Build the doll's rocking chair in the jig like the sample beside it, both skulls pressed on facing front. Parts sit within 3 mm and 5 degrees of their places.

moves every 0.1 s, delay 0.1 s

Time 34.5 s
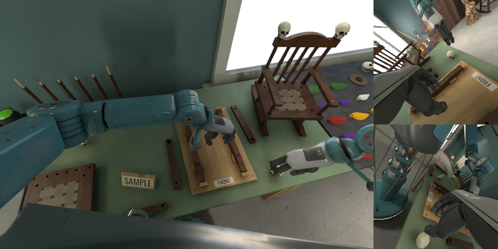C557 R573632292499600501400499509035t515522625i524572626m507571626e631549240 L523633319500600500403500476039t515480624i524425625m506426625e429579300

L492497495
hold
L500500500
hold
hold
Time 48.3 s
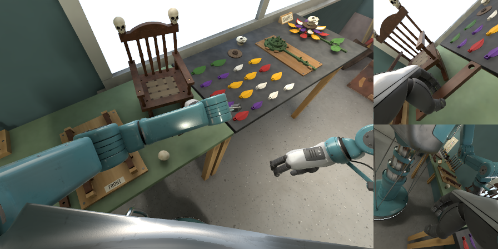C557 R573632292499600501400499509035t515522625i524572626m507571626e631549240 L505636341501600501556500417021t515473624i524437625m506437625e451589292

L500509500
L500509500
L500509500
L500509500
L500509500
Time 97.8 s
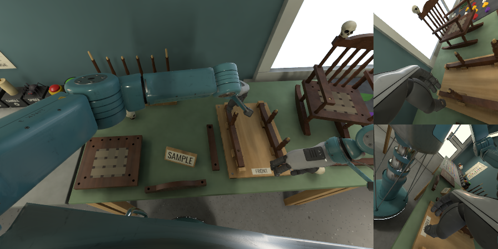C557 R573631292499600501400499509035t515522625i524572626m507571626e631549240 L534621350499600506439504421027t515474624i524432625m506432626e450567307

L449501513499492499500
L447503514499492500500i500501500m500501500
L447503514499492500500
L447501514499492500500
L447500514499492500500t500499500e461495496
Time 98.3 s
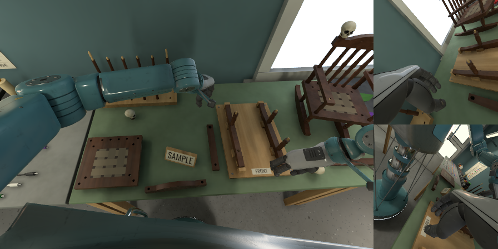C557 R573632292499600501400499509035t515522625i524572626m507571626e631549240 L507622357499600504451503413026t515474624i524433625m506433626e427568306

L447500513499491500500e462494494
L447500513499491500500e464494492
L447500514499492500500
L447500514500492500500
L448501514500492500500
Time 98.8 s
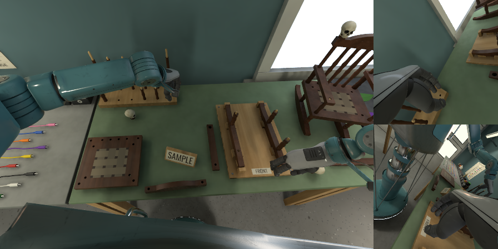C557 R573632292499600501400499509035t515522625i524572626m507571626e631549240 L478622364499600503465503406025t515473624i524433625m506433626e407565302

L448501513499492500500
L447501514499491500500e474491488
L447502514500491500500
L447502514500492500500
L447503513499492500500
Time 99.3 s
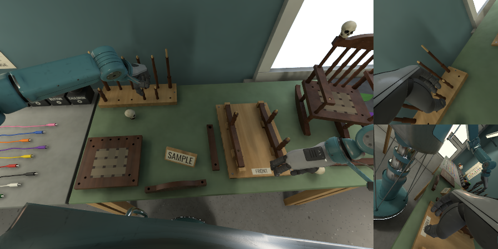C557 R573632292499600501400499509035t515522625i524572626m507571626e631549240 L450623371499600502480502402025t515473624i524433625m506433626e394562295

L447501514499491500500
L447501514500491500500
L447500514500492500500e488492492
L447499514500492500500e491491495
L448500514500492500500
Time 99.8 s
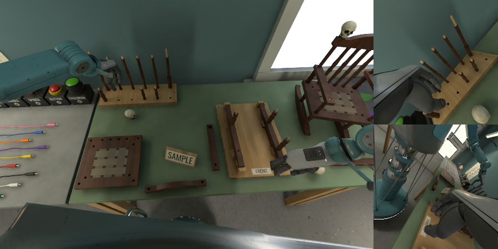C557 R573632292499600501400499509035t515522625i524572626m507571626e631549240 L424623377499600501494501400025t515473624i524433625m506433626e388559291

L451504512499493500500
L460507510499494500500
L475509507500495500500
L489510503
L496508501500498500500
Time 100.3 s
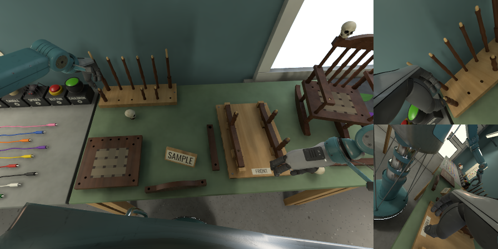C557 R573632292499600501400499509035t515522625i524572626m507571626e631549240 L404627382500600500505500400025t515473624i524433625m506433626e388559290

L498505501
hold
L501501500
hold
hold
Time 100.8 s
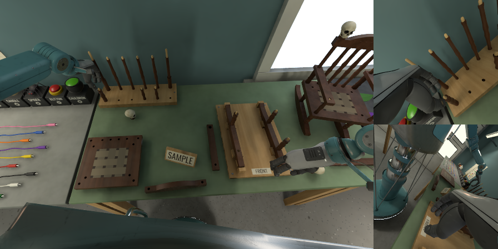C557 R573632292499600501400499509035t515522625i524572626m507571626e631549240 L403628383500600500506500400025t515473624i524433625m506433626e388560291

hold
L500507500
L499514500
L499519499
L499521500
L500520500
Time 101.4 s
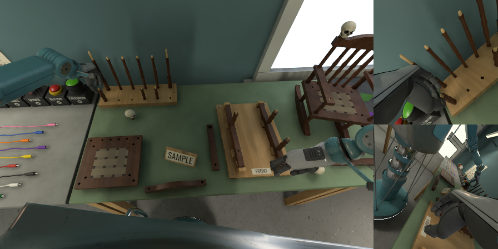C557 R573632292499600501400499509035t515522625i524572626m507571626e631549240 L403633383500600500506500400025t515473624i524433625m506433626e390562291

L500516500
L500512500
L500508500
hold
L500501500
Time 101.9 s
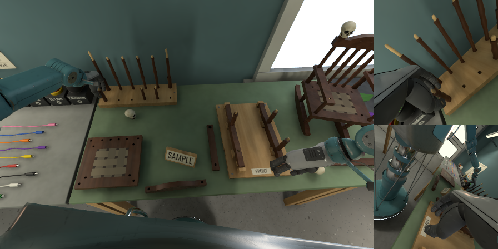C557 R573632292499600501400499509035t515522625i524572626m507571626e631549240 L403641383500600500506500400025t515473624i524433625m506433626e393566292

Lt500497500i500503500m500503500
Lt500495500i500505500m500505500
Lt500495500m500506500
Lt500495500i500505500m500506500
Lt500496500i500505500m500506500
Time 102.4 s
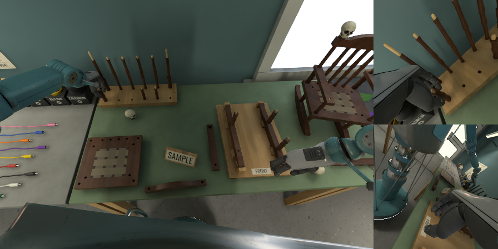C557 R573632292499600501400499509035t515522625i524572626m507571626e631549240 L403641383500600500506500400015t515468624i524438625m506439626e393566292

Lt500496500i500505500m500506500
Lt500500499i500505500m500506500
Lt500497499i499501499m500501499
hold
hold
